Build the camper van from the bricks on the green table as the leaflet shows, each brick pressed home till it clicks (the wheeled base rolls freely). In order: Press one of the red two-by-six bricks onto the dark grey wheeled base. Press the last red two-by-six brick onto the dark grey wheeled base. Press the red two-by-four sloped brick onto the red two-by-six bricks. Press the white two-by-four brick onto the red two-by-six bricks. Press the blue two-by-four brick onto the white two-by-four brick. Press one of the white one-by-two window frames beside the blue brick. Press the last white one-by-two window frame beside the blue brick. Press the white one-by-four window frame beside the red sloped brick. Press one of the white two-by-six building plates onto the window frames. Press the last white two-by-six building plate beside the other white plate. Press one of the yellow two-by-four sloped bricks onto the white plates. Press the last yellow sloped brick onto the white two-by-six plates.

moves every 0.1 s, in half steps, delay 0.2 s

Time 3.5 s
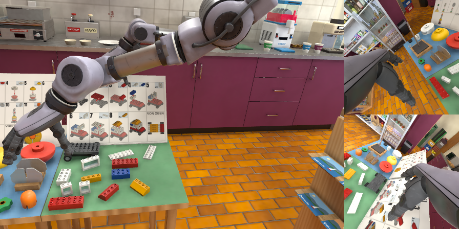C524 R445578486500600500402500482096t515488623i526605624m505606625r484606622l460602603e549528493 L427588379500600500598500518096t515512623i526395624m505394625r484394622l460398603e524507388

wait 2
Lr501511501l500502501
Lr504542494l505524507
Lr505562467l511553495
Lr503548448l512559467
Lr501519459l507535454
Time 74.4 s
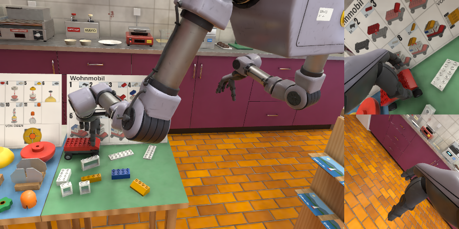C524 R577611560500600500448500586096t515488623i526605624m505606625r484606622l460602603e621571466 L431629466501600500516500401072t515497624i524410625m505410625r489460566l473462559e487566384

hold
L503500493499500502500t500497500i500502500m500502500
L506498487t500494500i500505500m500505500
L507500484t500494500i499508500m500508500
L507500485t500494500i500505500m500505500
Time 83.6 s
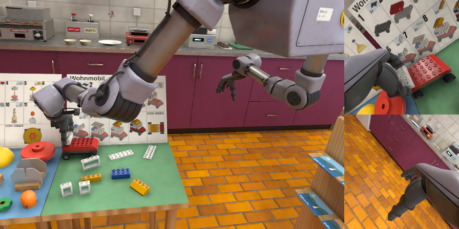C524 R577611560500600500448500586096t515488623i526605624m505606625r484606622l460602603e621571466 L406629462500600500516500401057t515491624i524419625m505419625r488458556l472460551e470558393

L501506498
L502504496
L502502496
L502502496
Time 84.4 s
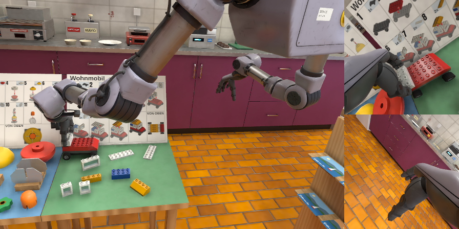C524 R577611560500600500448500586096t515488623i526605624m505606625r484606622l460602603e621571466 L406630462500600500516500401057t515492624i524419625m505419625r488458556l472460551e470558393

hold
L502502496
L503502493
L503506493
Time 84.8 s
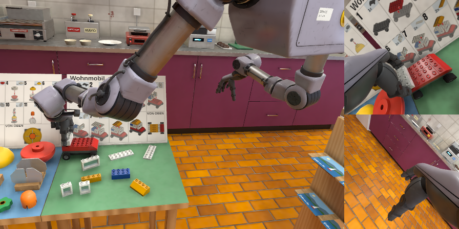C524 R577611560500600500448500586096t515488623i526605624m505606625r484606622l460602603e621571466 L406630463500600500516500401057t515492624i524419625m505419625r488458556l472460551e470558394

L503508497
L503508499
hold
hold
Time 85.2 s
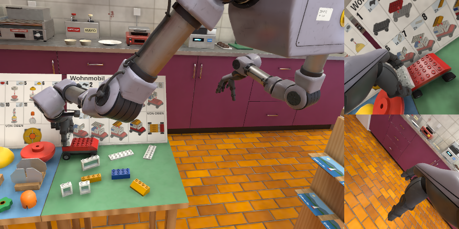C524 R577611560500600500448500586096t515488623i526605624m505606625r484606622l460602603e621571466 L406630462500600500516500401057t515492624i524420625m505419625r488458556l472460551e471558393

hold
hold
L503502499
L500496500
hold
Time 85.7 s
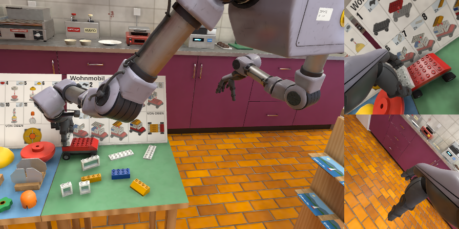C524 R577611560500600500448500586096t515488623i526605624m505606625r484606622l460602603e621571466 L406630462500600500516500401057t515492624i524420625m505419625r488458556l472460551e471558393

L499496502
hold
L502500501
L500504500
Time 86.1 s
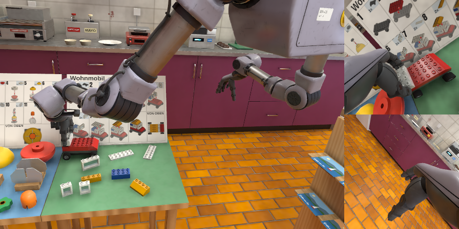C524 R577611560500600500448500586096t515488623i526605624m505606625r484606622l460602603e621571466 L406629462500600500516500401057t515492624i524420625m505419625r488458556l472460551e470558393

L500504500
L501502498
L502502496
hold
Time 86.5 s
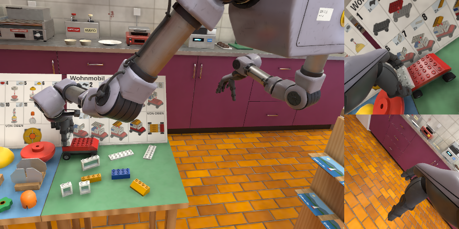C524 R577611560500600500448500586096t515488623i526605624m505606625r484606622l460602603e621571466 L406629462500600500516500401057t515492624i524420625m505419625r488458556l472460551e471558393

hold
L499502502
L499502506
hold
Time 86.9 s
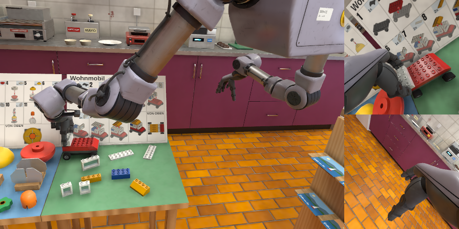C524 R577611560500600500448500586096t515488623i526605624m505606625r484606622l460602603e621571466 L406630462500600500516500401057t515492624i524420625m505419625r488458556l472460551e470558393

hold
L501502498
L502502495
L502506495
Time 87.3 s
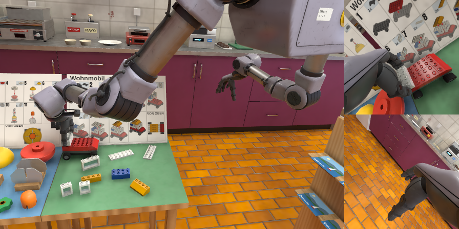C524 R577611560500600500448500586096t515488623i526605624m505606625r484606622l460602603e621571466 L406630463500600500516500401057t515492624i524420625m505419625r488458556l472460551e470558393

L503508497
L503508497
hold
hold
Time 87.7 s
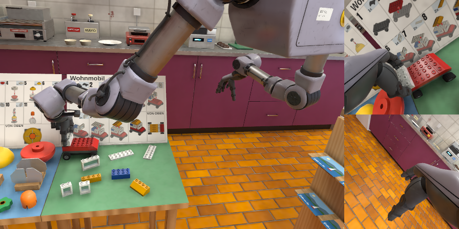C524 R577611560500600500448500586096t515488623i526605624m505606625r484606622l460602603e621571466 L406630462500600500516500401057t515492624i524420625m505419625r488458556l472460551e471558393

hold
hold
L501502498
L500496500
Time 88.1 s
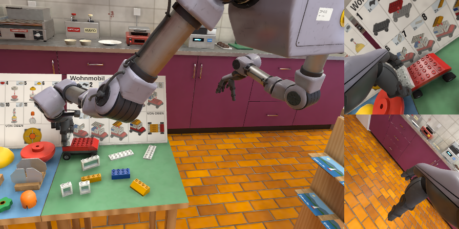C524 R577611560500600500448500586096t515488623i526605624m505606625r484606622l460602603e621571466 L406630462500600500516500401057t515492624i524420625m505419625r488458556l472460551e471558393

L500496500
L502496501
hold
L502500501
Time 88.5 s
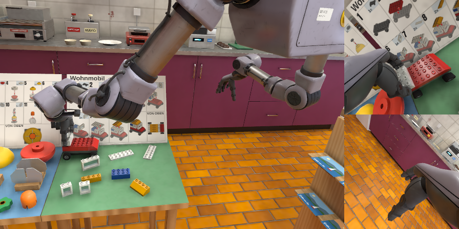C524 R577611560500600500448500586096t515488623i526605624m505606625r484606622l460602603e621572466 L406629462500600500516500401057t515492624i524420625m505419625r488458556l472460551e471558392

L499504502
L500506500
L501502498
L500502496t505458490m500520495r500499499l500499500
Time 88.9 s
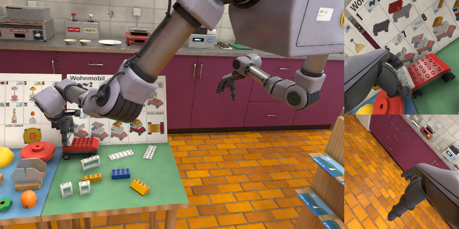C524 R577611560500600500448500586096t515488623i526605624m505606625r484606622l460602603e621571466 L406630462500600500516500401057t515492624i524420625m505419625r488458556l472460551e471558393

L500502496
hold
L501500503
L499500508
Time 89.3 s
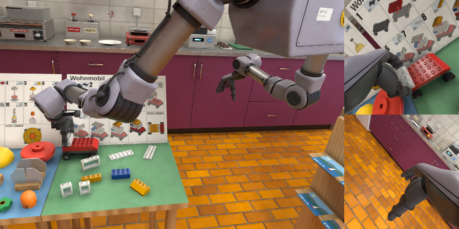C524 R577611560500600500448500586096t515488623i526605624m505606625r484606622l460602603e621571466 L406630462500600500516500401057t516491624i524419625m505419625r488457555l472459551e471558392

hold
hold
L501500498
L502502495
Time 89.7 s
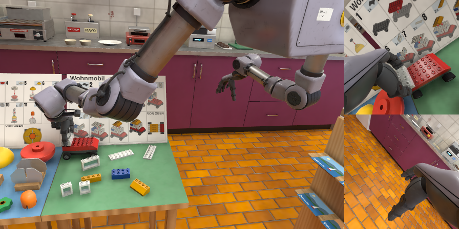C524 R577611560500600500448500586096t515488623i526605624m505606625r484606622l460602603e621571466 L406630463500600500516500401057t516492624i524420625m505420625r488457555l472459551e471558394

L502504495
L504508495
hold
hold
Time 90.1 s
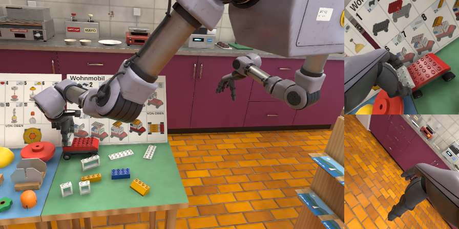C524 R577611560500600500448500586096t515488623i526605624m505606625r484606622l460602603e621571466 L406630463500600500516500401057t516492624i524419625m505419625r488457555l472459551e471558393

hold
hold
hold
L503510497
L504512495
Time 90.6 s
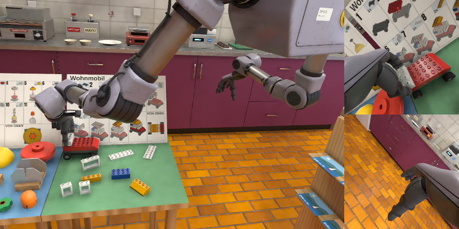C524 R577611560500600500448500586096t515488623i526605624m505606625r484606622l460602603e621571466 L407630463500600500516500401057t516492624i524419625m505419625r488457555l472459551e471558393

L505516494
L508520493499500497500t503459490
L510524492497500497500
L513530491
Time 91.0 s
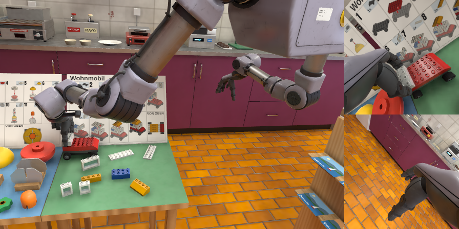C524 R577611560500600500448500586096t515488623i526605624m505606625r484606622l460602603e621571466 L406630463499600500516500401057t516492624i524419625m505420625r488457555l472459551e471558393

L514534489t502459490m500521494
L515534487
hold
L517532486495500496500
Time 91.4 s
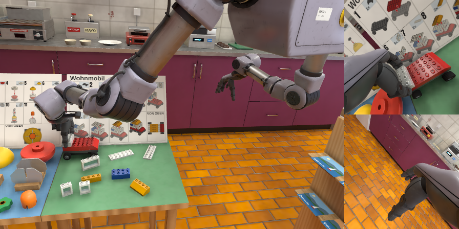C524 R577611560500600500448500586096t515488623i526605624m505606625r484606622l460602603e621571466 L406631463500600500516500401057t515492624i524420625m505420625r488457555l472459551e471558393

hold
hold
hold
L513528486t503460492i498519497m500519496
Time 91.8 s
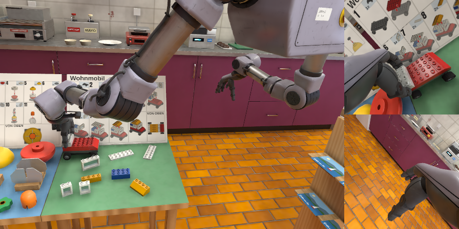C524 R576611560500600500448500586096t515488623i526605624m505606625r484606622l460602603e621571466 L407631463500600500516500401057t515492624i523420625m505420624r488457555l472459551e471558394

L509520491498500499500t501480498i499509499m500510498
L504510495500500500500t500501500i500500501m500501500
L503504499500500500500i500499500m500500501
L500498500m500500501
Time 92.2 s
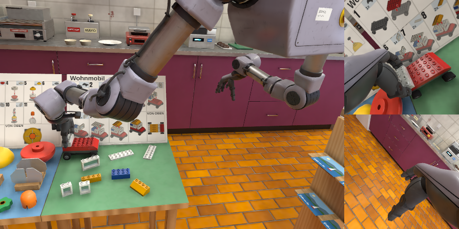C524 R577611560500600500448500586096t515488623i526605624m505606625r484606622l460602603e621572466 L406631463500600500516500401059t515493624i524419625m505419624r488457555l472459551e471558394

L497494501t501500500i500500499m500500499
Lt500501500i500499500m500499499
Lt500504499i500495500m500495499r500501501l500500501
L500496500t500505500i501492501m500491501r500501505l500501504
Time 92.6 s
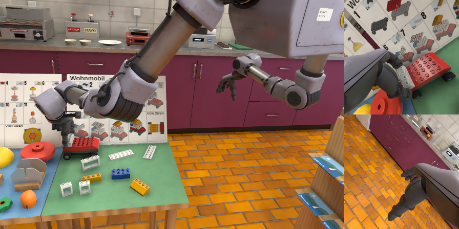C524 R577611560500600500448500586096t515488623i526605624m505606625r484606622l460602603e621572466 L406631463500600500516500401063t515495624i524418625m505418625r488457555l472459551e471558394

L500482500t500503500m500493501r500503506l501503505
L503466497500502500500t500499501i500497500m500497501r500502507l501502506
L515458491500516500500r500501505
L529462485500530500500t500500501i500498500m500498500r500500504l500500503
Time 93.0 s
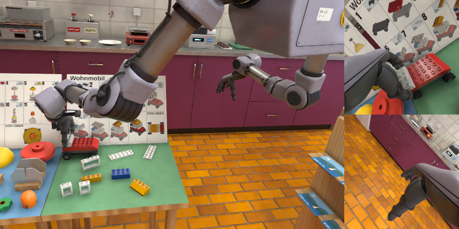C524 R577611560500600500448500586096t515488623i526605624m505606625r484606622l460602603e621571466 L406628463500600500516500401075t515499624i524410626m505410625r489459561l473462555e471558391

L541476477500536500500t500501500i500498500
L550492472500538500500
L553504469501540498500
L553506471501538498500
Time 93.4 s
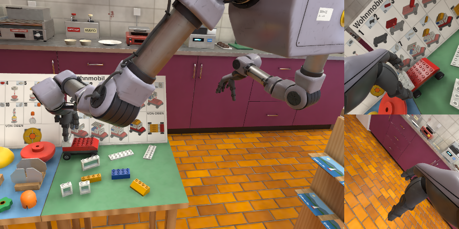C524 R577611560500600500448500586096t515488623i526605624m505606625r484606622l460602603e621571466 L413621459499600500495500400076t515499625i525408626m505408625r489460566l473462559e470557382

L553508471501538498500
L551510470498538499500
L553512471498540499500
L552512473501540498500
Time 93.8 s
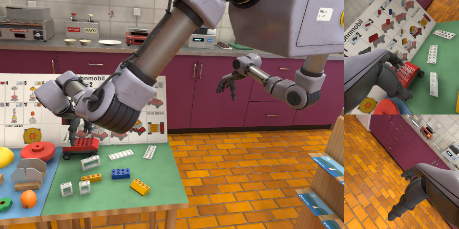C524 R577611560500600500448500586096t515488623i526605624m505606625r484606622l460602603e621571466 L425623453499600500467500406076t515499624i525408626m505408625r489460566l473462559e471556376

L552512473501538498500
L551512470498538499500
L553514471499538497500
L550514472501538498500
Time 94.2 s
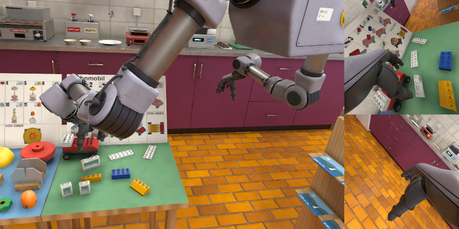C524 R577611560500600500448500586096t515488623i526605624m505606625r484606622l460602603e621571466 L436625447499600500441499419076t515499624i525408626m505408625r489460566l473462559e474557372

L549516474500538500500
L550518472498538499500
L551518475498538499500
L550518472498538499500
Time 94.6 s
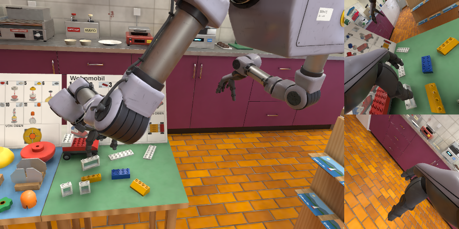C524 R577611560500600500448500586096t515488623i526605624m505606625r484606622l460602603e621571466 L447628441499600500420499440076t515499624i525408626m505408625r489460566l473462559e478559371

L547520473498538499500
L545522474500536500500
L537524482500532500500
L525524487498524499500
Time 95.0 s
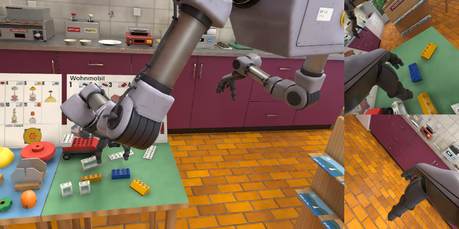C524 R577611560500600500448500586096t515488623i526605624m505606625r484606622l460602603e621571466 L458632435499600500406499465076t515499624i525408626m505408625r489460566l473462559e485563371

L511514494498512499500
hold
hold
L500500500500500500500
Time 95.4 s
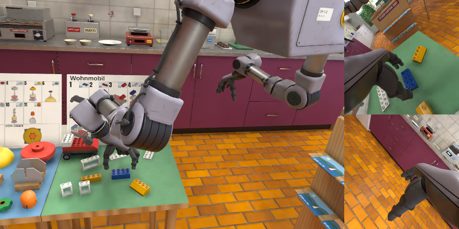C524 R577611560500600500448500586096t515488623i526605624m505606625r484606622l460602603e621571466 L462636432499600500402499479076t515499624i525408626m505408625r489460566l473462559e488565373

hold
hold
L502516501
L502530501501500498500t500498500i500501500m500502500
L502532501t500495500i500504500m500505500
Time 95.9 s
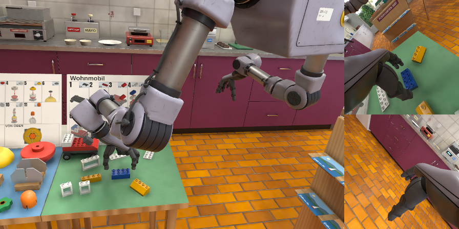C524 R577611560500600500448500586096t515488623i526605624m505606625r484606622l460602603e621571466 L462637432499600500402499479076t515499624i525408626m505408625r489460566l473462559e489565374

L499526502t500495500m500505500
L500516500t500495500i500504500m500505500
Lt500495500i500504500m500505500
Lt500495500i500504500m500505500
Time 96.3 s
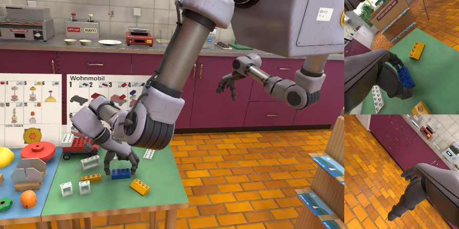C524 R577611560500600500448500586096t515488623i526605624m505606625r484606622l460602603e621571466 L463643433500600500402500479068t515494624i524412626m505413625r489460566l473462559e490566378

L500500500t500496500i500504500m500505500
Lt500501500i500504500m500499500
Lt500494500i500502500m500503499
Lt501477498i499509500m500510498r500500498l500500498
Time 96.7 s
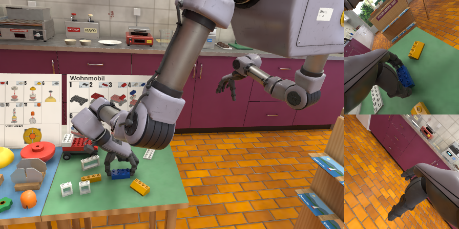C524 R577611560500600500448500586096t515488623i526605624m505606625r484606622l460602603e621571466 L463643433500600500402500479062t515493624i524416626m505416625r489460566l473462559e490566378

Lt503462492i499516498m500518496r500500497
Lt503459490i498520497m500520495r500500497l500500497
Lt504459490i498522497m500522495r500500497
L500498500498498499500r500500497l500500498
L495482502498492499500t504459489r500500497l500500498
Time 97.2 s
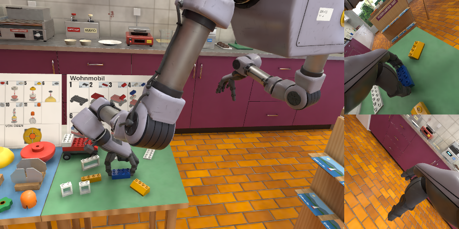C524 R577611560500600500448500586096t515488623i526605624m505606625r484606622l460602603e621571466 L463643433500600500402500479058t514489624i524417626m505416625r489460563l473462556e490566378

L489466506500484500500r500499497l500500498
L478460510500476500500
L468460516500468500500t505459489r500499498l500499498
L459464523500464500500
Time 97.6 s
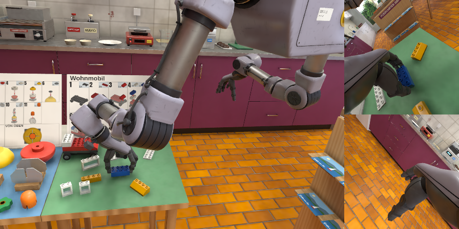C524 R577611560500600500448500586096t515488623i526605624m505606625r484606622l460602603e621571466 L461638433500600500404500471057t514489625i524417626m505417625r488459559l473462554e487564373

L454468523500462500500r500499498l500499498
L454472523500462500500
L454476525502464501500
L451480526502464501500
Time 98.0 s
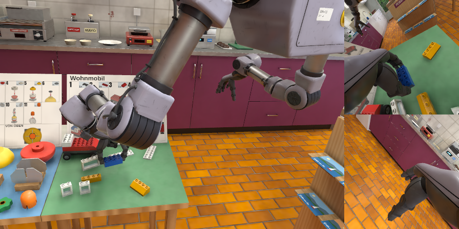C524 R577611560500600500448500586096t515488623i526605624m505606625r484606622l460602603e621571466 L452631438500600499416500446057t514489625i524417626m505417625r488458556l472461552e480560370

L448484527500462500500
L448486527500462500500
L450486528502464501500
L449486525501464503500
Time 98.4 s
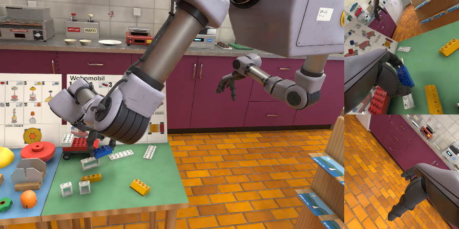C524 R577611560500600500448500586096t515488623i526605624m505606625r484606622l460602603e621571466 L442627444501600499434500425057t514489625i524417626m505417625r488458556l472461551e475557371

L449486525499464502500
L451486526500464500500
L450486528502464501500
L450486528501464503500
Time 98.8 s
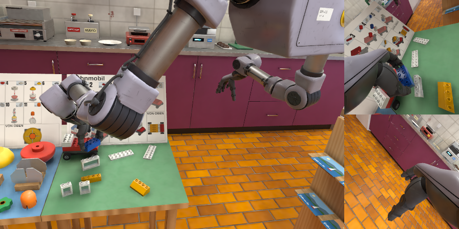C524 R577611560500600500448500586096t515488623i526605624m505606625r484606622l460602603e621571466 L430624449501600499457500410057t514489625i524417626m505417625r488458556l472461551e472556374

L451488526499464502500
L450492528500464500500
L448494527500464500500
L448498527499464502500
